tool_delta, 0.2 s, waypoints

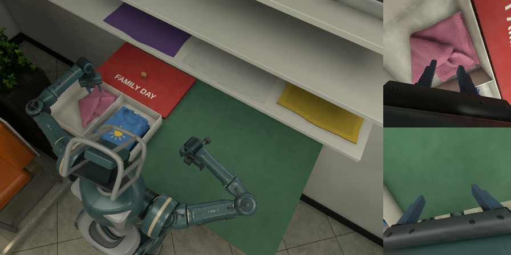R 68 1241 518, 3 100 9, 81 3 -59, 101. L -464 1299 950, 0 100 0, 96 0 28, 44. Base. Camera 1420, 5 87 49, 100 -5 0

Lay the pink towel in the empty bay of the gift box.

R500500500 L501496501500500481500 B500500500
